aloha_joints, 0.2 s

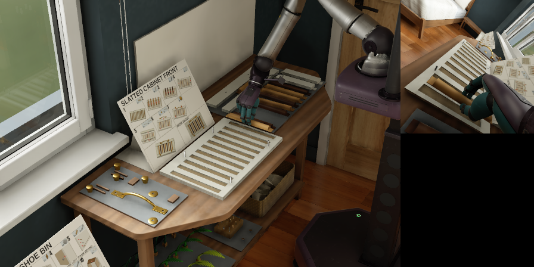R joints 10 68 21 95 -134 -27 45, 479 168 68, 0 3 -100, 0 100 3, 16, tips 15 31 124, 23 62 125, 6 62 125, -10 41 57, -21 40 52. Torso joints 796. Base. Camera -543 1997 1382, 48 -69 -55, -83 -56 -1
[0.182, 1.178, 0.367, 1.667, -2.334, -0.478, 0.788, 0.16, 0.015, 0.031, 0.124, 0.023, 0.062, 0.125, 0.006, 0.062, 0.125, -0.010, 0.041, 0.057, -0.021, 0.040, 0.052, 0.796, 0.000, 0.000, 0.000]

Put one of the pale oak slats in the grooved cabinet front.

[0.141, 1.243, 0.409, 1.646, -2.308, -0.402, 0.777, 0.01, 0.016, 0.040, 0.122, 0.023, 0.059, 0.125, 0.006, 0.059, 0.124, -0.010, 0.041, 0.057, -0.021, 0.041, 0.051, 0.796, 0.000, 0.000, 0.000]
